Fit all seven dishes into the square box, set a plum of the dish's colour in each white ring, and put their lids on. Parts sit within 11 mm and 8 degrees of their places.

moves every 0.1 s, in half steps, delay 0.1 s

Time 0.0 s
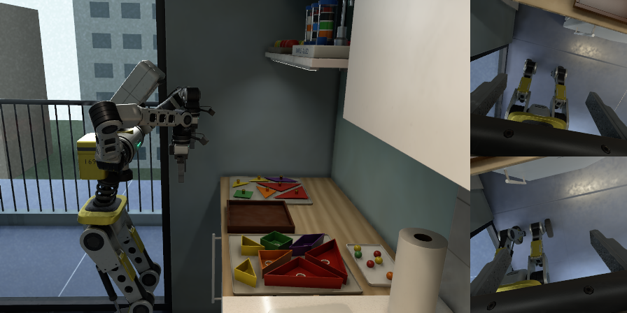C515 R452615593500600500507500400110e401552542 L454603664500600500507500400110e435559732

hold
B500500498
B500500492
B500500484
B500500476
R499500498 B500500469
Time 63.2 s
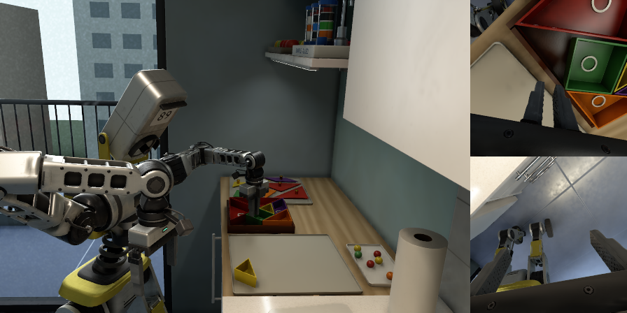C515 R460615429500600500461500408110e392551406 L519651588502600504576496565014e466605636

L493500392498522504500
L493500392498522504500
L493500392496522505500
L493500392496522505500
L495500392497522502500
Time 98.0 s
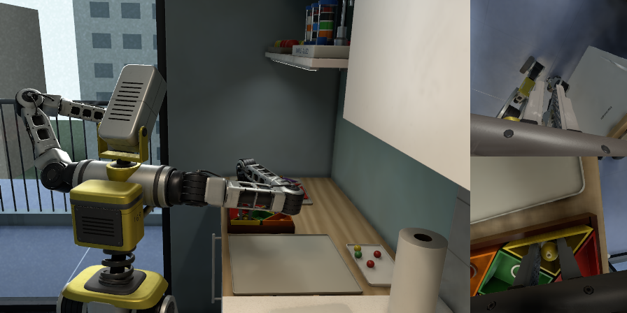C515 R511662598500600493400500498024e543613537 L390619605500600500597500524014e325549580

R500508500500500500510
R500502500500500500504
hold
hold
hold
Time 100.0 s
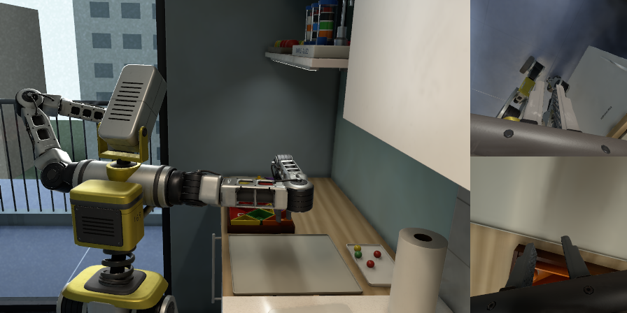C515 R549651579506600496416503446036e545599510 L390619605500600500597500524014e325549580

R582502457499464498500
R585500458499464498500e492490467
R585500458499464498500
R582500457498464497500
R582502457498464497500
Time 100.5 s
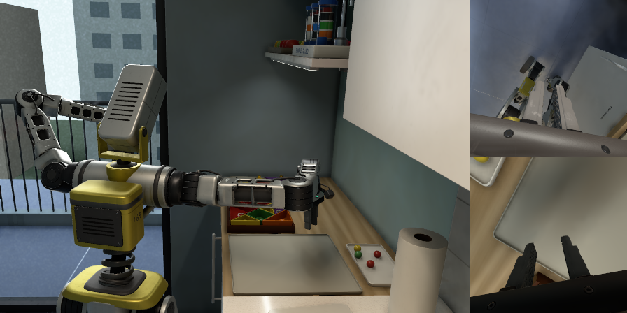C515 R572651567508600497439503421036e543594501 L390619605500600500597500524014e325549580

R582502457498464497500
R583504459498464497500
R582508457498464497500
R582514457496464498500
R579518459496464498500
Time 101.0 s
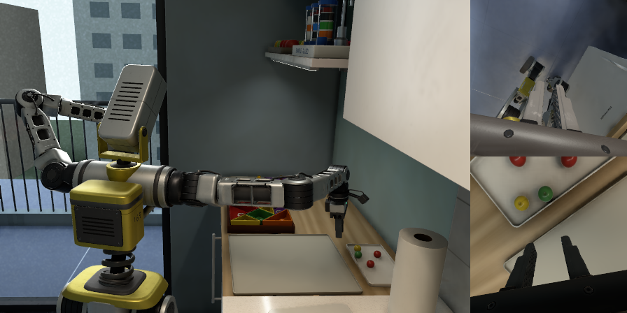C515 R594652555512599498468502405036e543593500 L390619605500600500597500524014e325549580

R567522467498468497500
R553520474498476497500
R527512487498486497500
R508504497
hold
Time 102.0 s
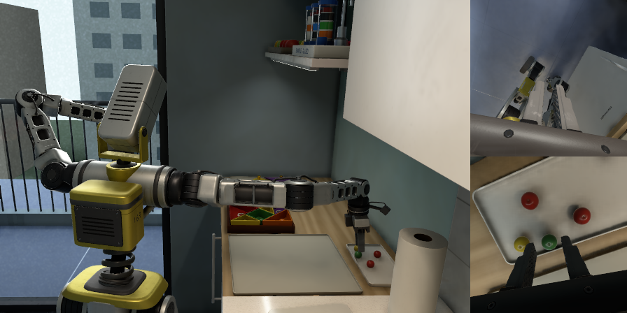C515 R608661549514599499489500401036e544596505 L390619605500600500597500524014e325549580

R499532498
R500522500
R500512500
R500504500
hold
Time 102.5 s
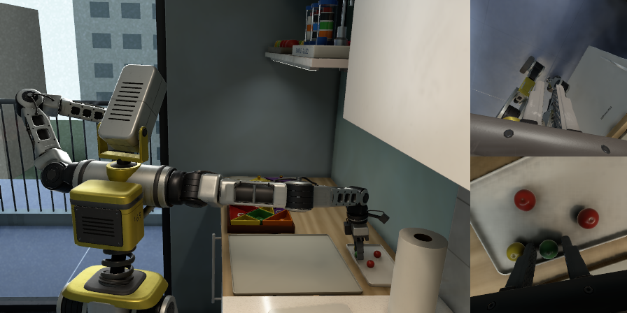C515 R608668548514599499489500401036e545597506 L390619605500600500597500524014e325549580

R500500500500500500497
R500500500500500500496
R500500500500500500497
hold
R500500500500500500497
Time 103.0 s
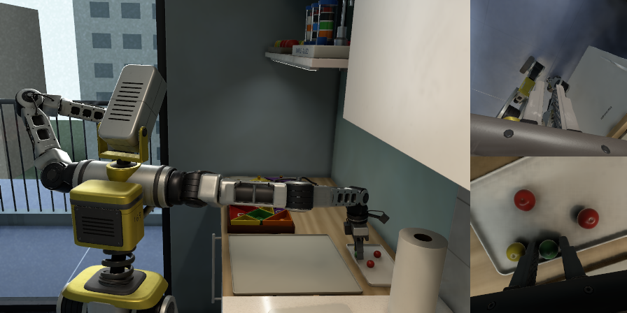C515 R608668548514599499489500401030e545598506 L390619605500600500597500524014e325549580

hold
R500500500500500500497
hold
hold
R500500500500500500497
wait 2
R500484500
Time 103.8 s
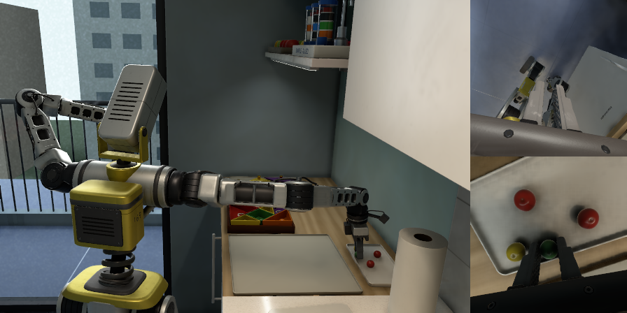C515 R608668548514599499489500401024e545598506 L390619605500600500597500524014e325549580

R500466500
R500450500
R497442502
R474436519
R449440539
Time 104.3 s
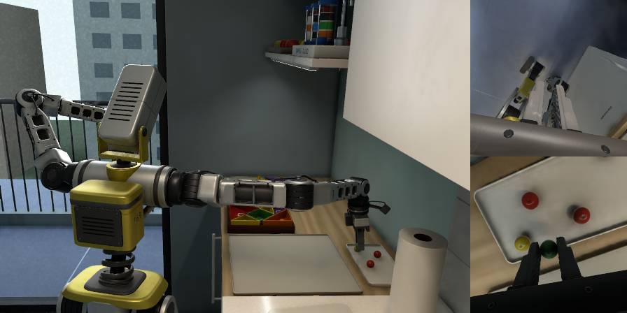C515 R608658549514599499489500401024e544596504 L390619605500600500597500524014e325549580

R428460555498498501500e498500489
R417484563
R413498568
R412500566501498502500
R410500567501498502500
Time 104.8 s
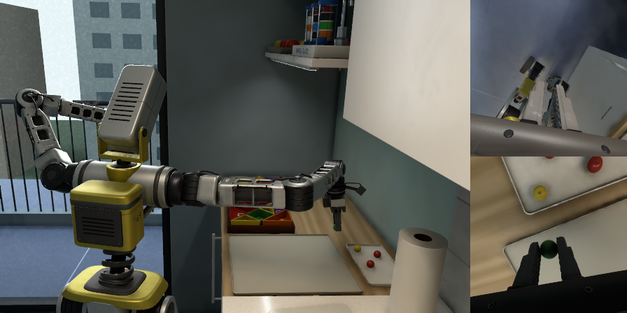C515 R589649563514599498490500401024e544595502 L390619605499600500597501524014e325549580

R410500567
R411500569500498500500
R411502569
R412500566
R412500566499498503500
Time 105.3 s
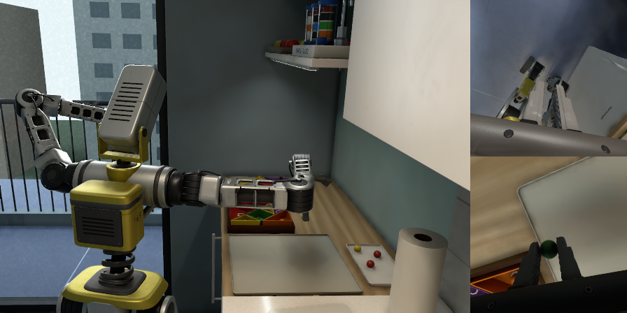C515 R564649582514599499492500400024e546599511 L390619605500600500597500524014e325549580

R412502566
R411506569e498522576
R411510569500498500500e492524578
R414514565e487524578
R427520553500498500500e486522565
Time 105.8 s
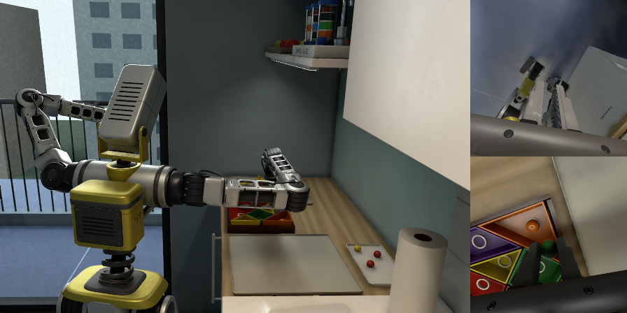C515 R540650600514599499493500400024e545607531 L390619605500600500597500524014e325548580

R446516541e486520550
R471510522
R492504506
hold
R500500500
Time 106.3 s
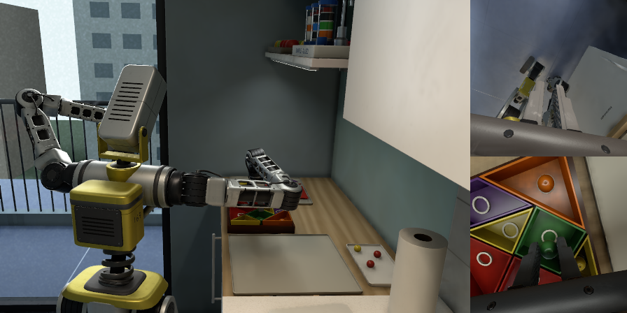C515 R527653609514599499494500400024e542611542 L390619605500600500597500524014e325549580

R500502500
R500514500
R499528498500498500500
R499540498
R502548499
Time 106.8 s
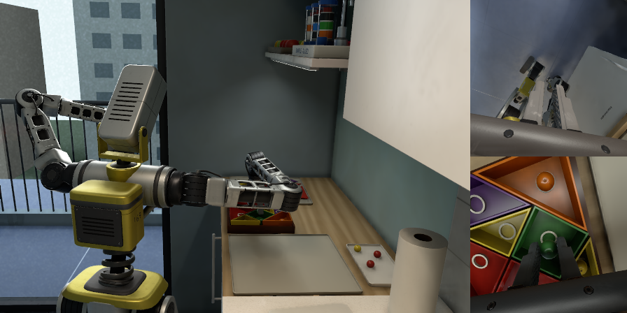C515 R527657609513599499495500400024e542612542 L390619605500600500597500524014e325549580

R501540502
R500526500
R500512500
R500506500502500499508
hold
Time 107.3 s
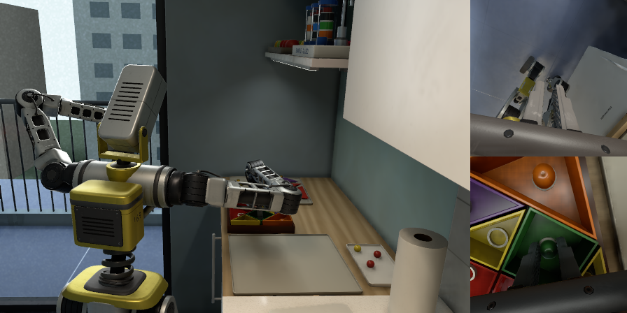C515 R527665609514599499495500400024e542614541 L390619605500600500597500524014e325549580

hold
hold
hold
hold
R500484500
R500466500
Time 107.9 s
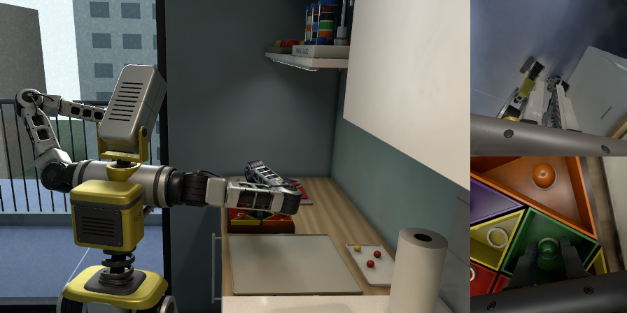C515 R527665609514599499495500400032e542614540 L390619605500600500597500524014e325549580

R500450500
R507440496
R533450473501500497500
R564468448500502493500
R578486433499502491500
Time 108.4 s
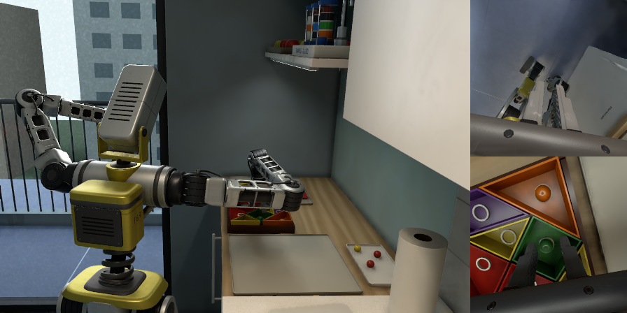C515 R532652605516599500494501400032e543610538 L390619605500600500597500524014e325549580

R582496428499500491504
R583498430501500490500
R585498429501500490500
R585500429501500490500
R583500430501502490500
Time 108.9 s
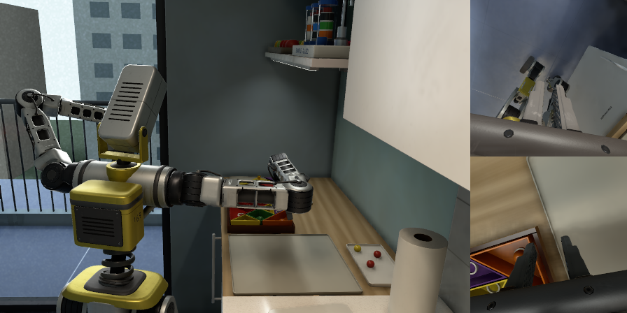C515 R555651586524597500494502400036e546602516 L390619605500600500597500524014e325549580

R583500430501502490500
R585500429501500490500
R585498429501500490500
R583498430501500490500e481478450
R583498430501502490500
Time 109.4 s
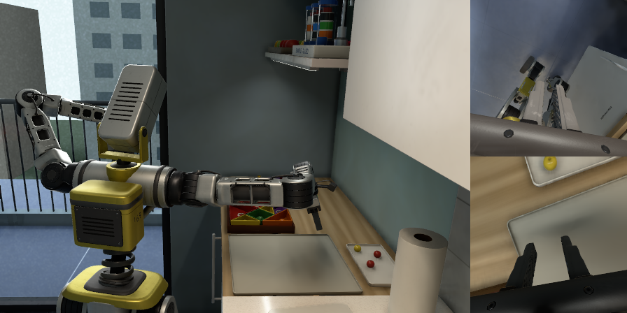C515 R579650566533594501494503400036e542592498 L390619605500600500597500524014e325549580

R585498429501502490500
R584500427501500490500
R583500430501500490500
R583500430501500490500
R583500430501500490500
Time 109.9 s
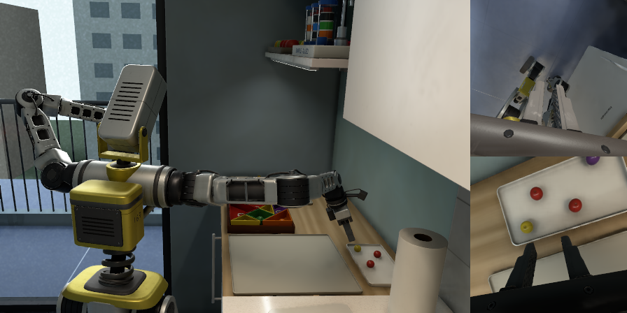C515 R602650547542591501493504400036e538587489 L390619605500600500597500524014e325549580

R583502430501502490500e497508492
R583506430501502490500e502514499
R581512431501500490500e507516507
R578518433501500490500
R565522447502500492500
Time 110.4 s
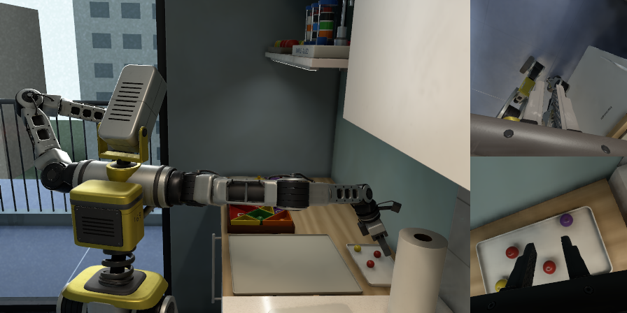C515 R625652527550587501493505400036e538589488 L390619605500600500597500524014e325549580

R550522459500500493500
R527514479
hold
hold
hold
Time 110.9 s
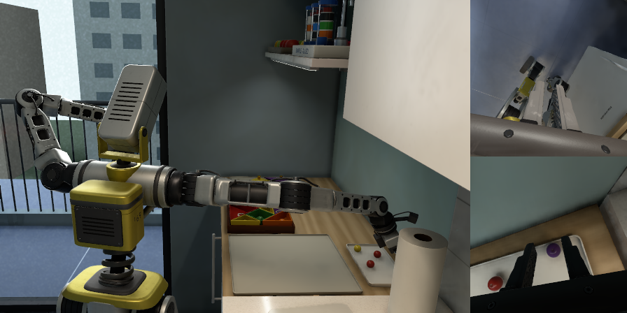C515 R634656520553585502494506400036e540593492 L390619605500600500597500524014e325549580

R500518500502502499500
R500534500
R500540500
R500538500
R500532500
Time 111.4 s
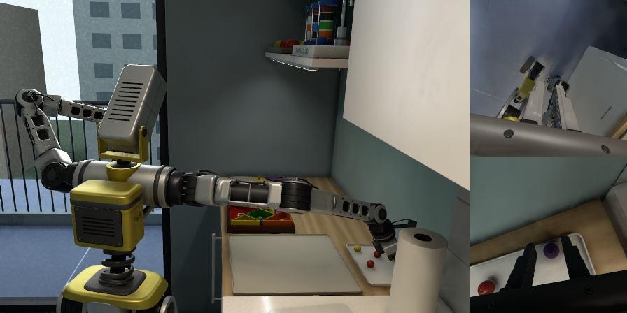C515 R634663520553585502493507400036e541594493 L390619605500600500597500524014e325549580

R500524500
R500512500
hold
hold
R500500500500500500497
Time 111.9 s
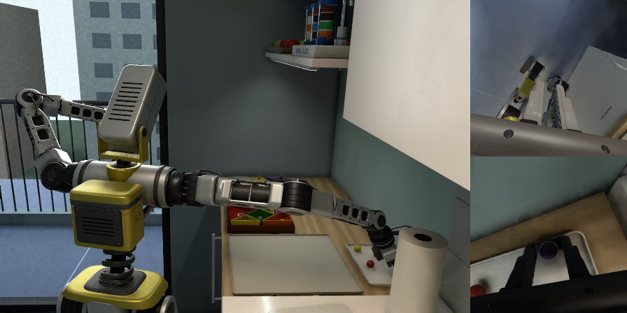C515 R634667520553585502493507400036e541595495 L390619605500600500597500524014e325549580

R500500500500500500496
R500500500500500500497
hold
R500500500500500500497
hold
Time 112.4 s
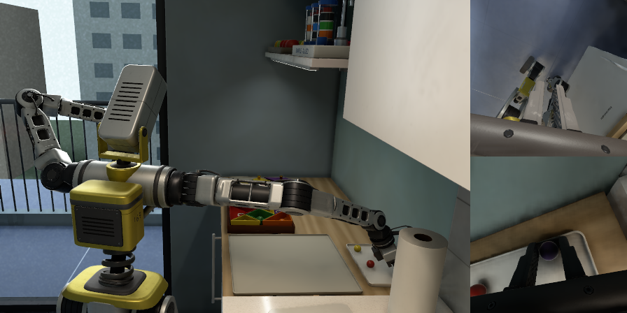C515 R634667520553585502493507400027e541595495 L390619605500600500597500524014e325549580

R500500500500500500497
hold
R500500500500500500497
hold
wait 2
R500484500
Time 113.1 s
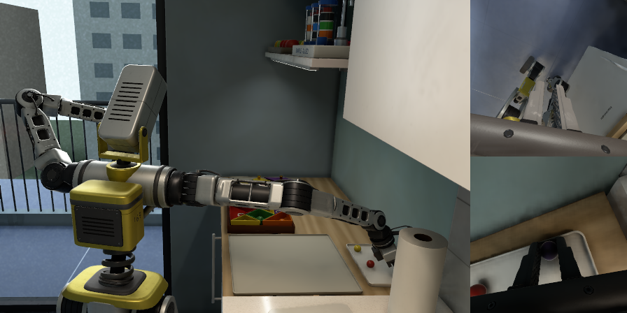C515 R634667520553585502493507400023e541595495 L390619605500600500597500524014e325549580

R500466500
R500452500
R496442505
R482438524500498500500e490486478
R465440545
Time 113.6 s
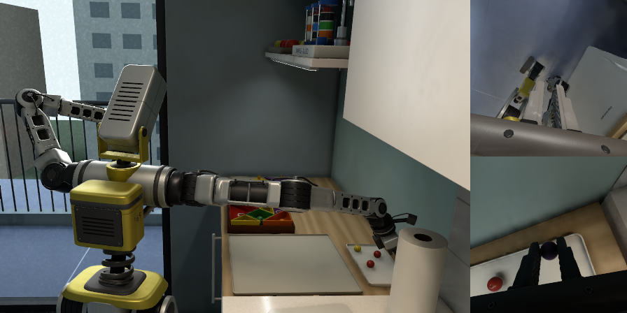C515 R633656521553585502493507400023e540592492 L390619605500600500597500524014e325549580

R451460567502496499500
R442482579500496500500
R440496583
R438500584501498502500
R436502584501496502500
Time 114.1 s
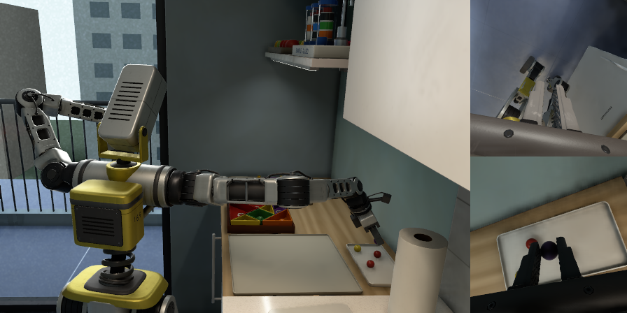C515 R618648541553584503495507400023e538588489 L390619605499600500597501524014e325548580

R437502583500496500500e511512519
R438502584500496500500e514522524
R438500584
R438500584500498500500
R438500584500496500500
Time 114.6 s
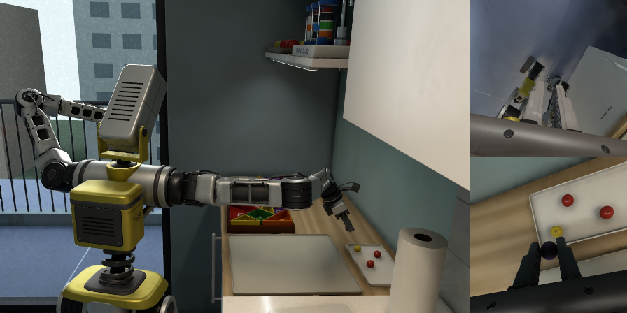C515 R601648564553584505499507400023e541591495 L390619605500600500597500524014e325549580

R438500584
R437500583500496500500
R438500584
R438500584500496500500
R438500584
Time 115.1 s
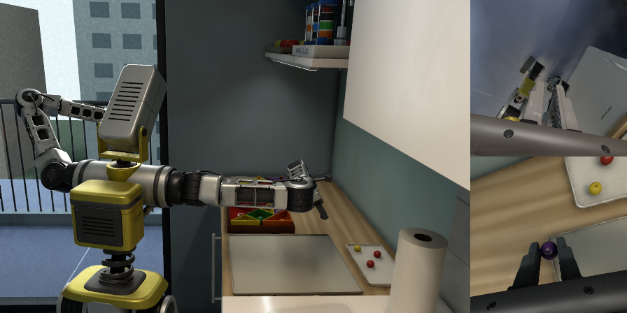C515 R584648587553584507502507400023e545599509 L390619605500600500597500524014e325549580

R437500583501496502500
R437502583
R438500584500496500500
R438502584
R438506584500496500500
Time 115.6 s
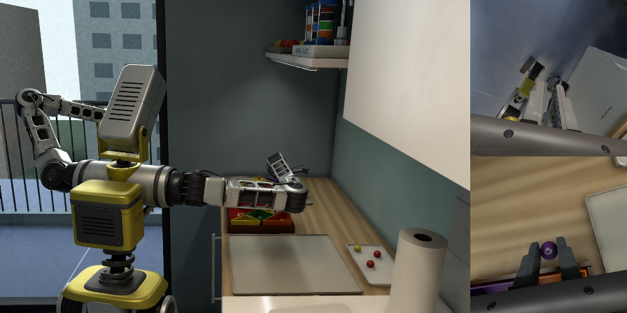C515 R566648610552585509505507400023e545608531 L390619605500600500597500524014e325549580

R437512583
R441514580500498500500
R451516567500496500500
R463516549
R479510526502498499500
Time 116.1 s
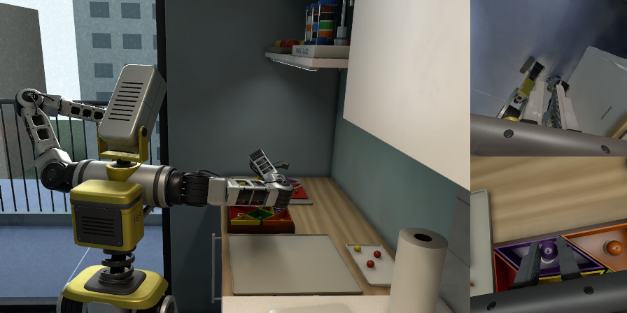C515 R551651630552585510508507401023e537614553 L390619605500600500597500524014e325549580

R494504509
hold
hold
R503512501
R504528502498502501500
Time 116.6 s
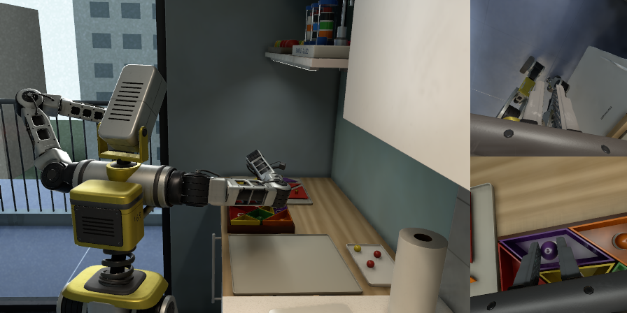C515 R549653632553584511508507401023e535615556 L390619605500600500597500524014e325549580

R503542501
R500548500
R502538499
R500526500
R500514500
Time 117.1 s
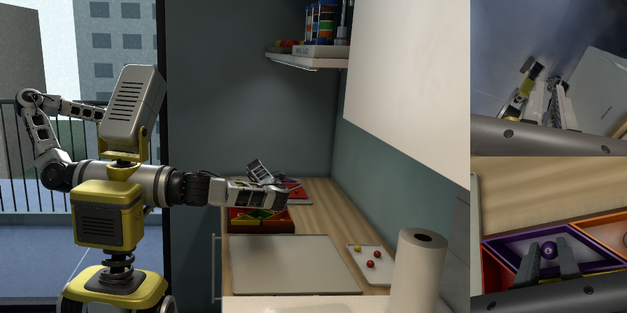C515 R550663633552585509507507400023e534618556 L390619605500600500597500524014e325549580

R500506500500500500508
hold
hold
hold
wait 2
R500484500
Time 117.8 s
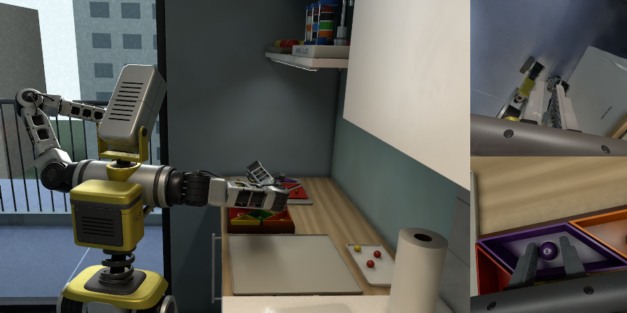C515 R550664633552585509507507400031e534619556 L390619605500600500597500524014e325549580

R500466500
R500448500
R504440495
R526450471499502506500
R549468443499502513500
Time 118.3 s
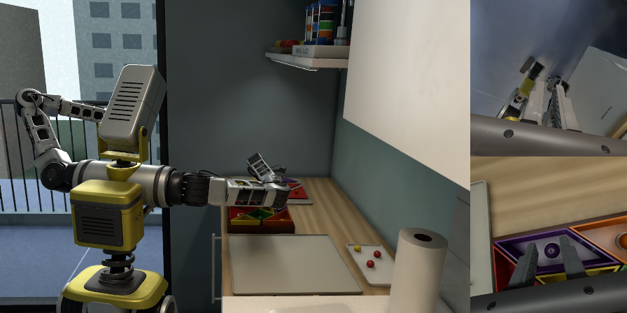C515 R550654632552585509507507400031e535615556 L390619605500600500597500524014e325549580

R563486425498504516500
R565496421498504516505
R566500422498506516500
R566500422500506514500
R567502420500504514500
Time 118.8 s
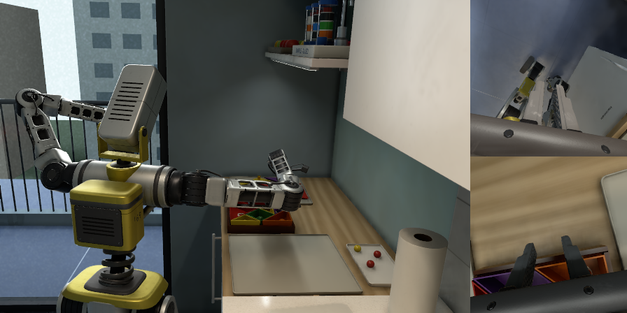C515 R566650613541591507503506400036e543610538 L390619605500600500597500524014e325549580

R567502420498504516500
R566500422498506516500
R566500422497506514500
R567502420497504514500
R567502420497504514500
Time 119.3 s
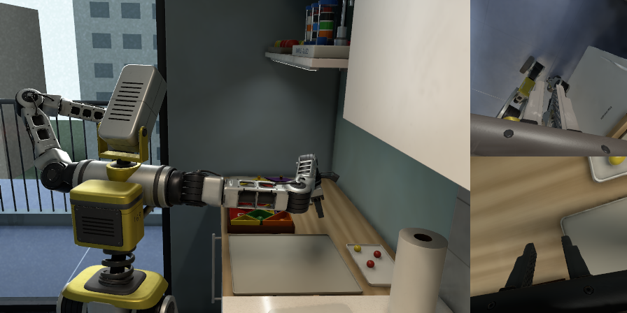C515 R585650592528596504497505400036e546604521 L390619605500600500597500524014e325549580

R566502422498506516500
R566506422498506516500
R565512421497504514500
R563518425496504512500
R553522438498504511500
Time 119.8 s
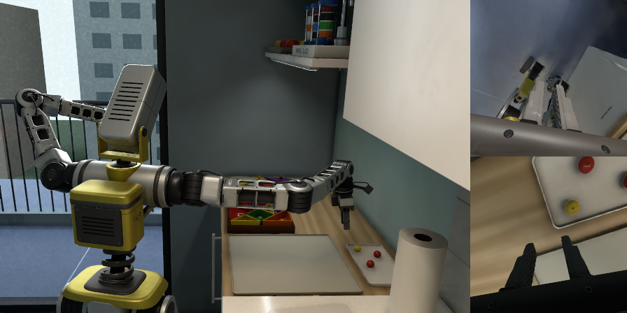C515 R603652570514599501492502400036e546602517 L390619605500600500597500524014e325549580

R539520454498504508500
R519512475498502504500
R504504492
hold
hold
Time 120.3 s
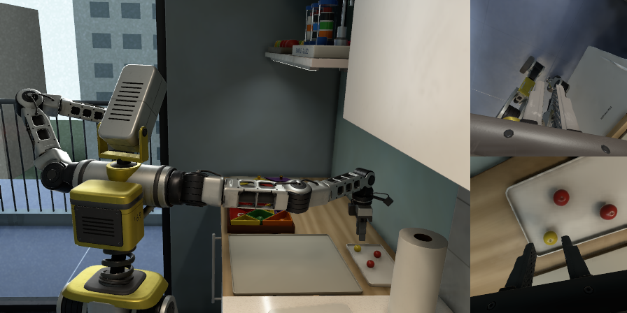C515 R612656559507600500490500401036e546604522 L390619605500600500597500524014e325549580

R502518499
R502534496498502501500
R502542499
R500542500
R500534500
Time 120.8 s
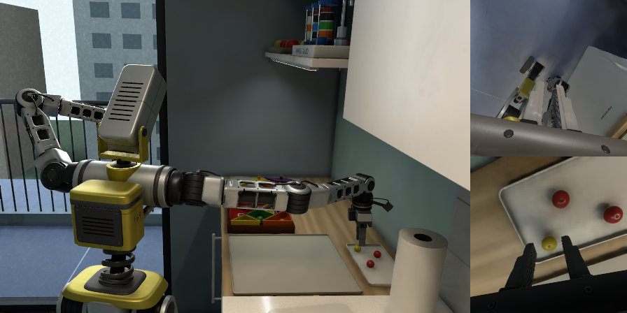C515 R612662559507600499489499401036e546606523 L390619605500600500597500524014e325549580

R502522499
R500512500
hold
hold
R500500500500500500497
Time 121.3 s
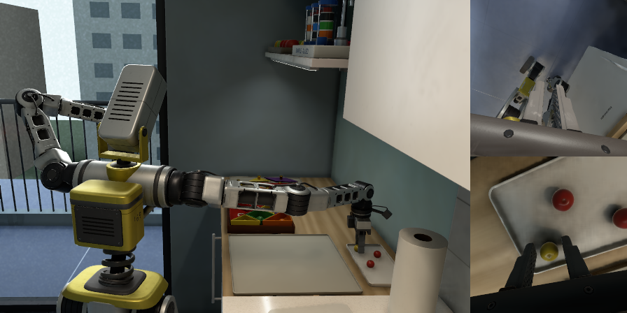C515 R612667559507600499489499401036e546608524 L390619605500600500597500524014e325549580

R500500500500500500496
R500500500500500500497
hold
R500500500500500500497
hold
